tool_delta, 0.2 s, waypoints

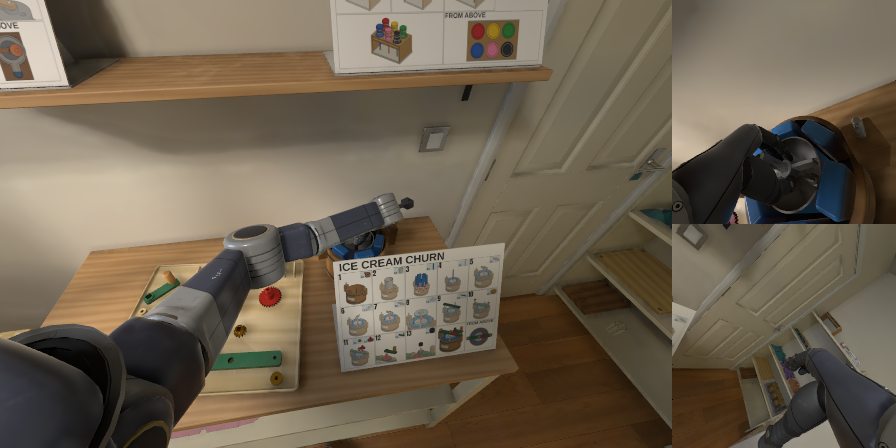R 474 318 118, 39 91 16, 53 -36 77, 96, tips 15 -12 123, 21 106 124, 4 106 125, -13 107 122, -28 104 102. L 64 605 567, -2 100 1, 49 2 -87, 16, tips 15 -31 124, 24 -63 125, 6 -61 126, -11 -43 56, -22 -42 51. Base. Camera 1598, 0 69 72, 100 0 0

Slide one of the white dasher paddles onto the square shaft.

R500500500500500500500 L500500502500500500486t500499500r500500500l501501500 B500500500
